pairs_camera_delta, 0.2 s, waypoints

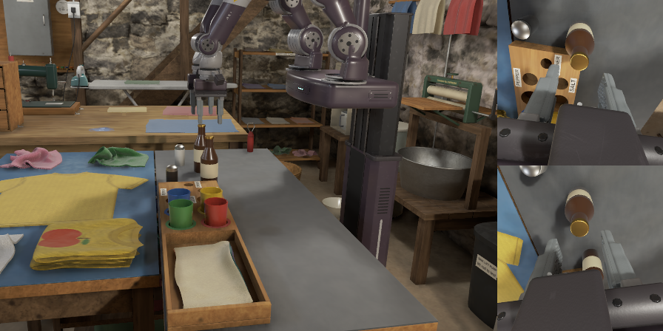R -161 -190 1587, -3 96 28, 98 -3 21, 49. L -119 -141 1417, -3 96 27, 98 -3 19, 49. Base. Camera 486, 3 -96 -28

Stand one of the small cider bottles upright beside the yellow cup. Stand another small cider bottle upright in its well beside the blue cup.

R: position x=-2 y=+30 z=+8 | L: position x=-2 y=+31 z=+10 rotation rx=+0.1 ry=-0.4 rz=-0.2 | base forward=+0 left=+0 turn_left=+0.0
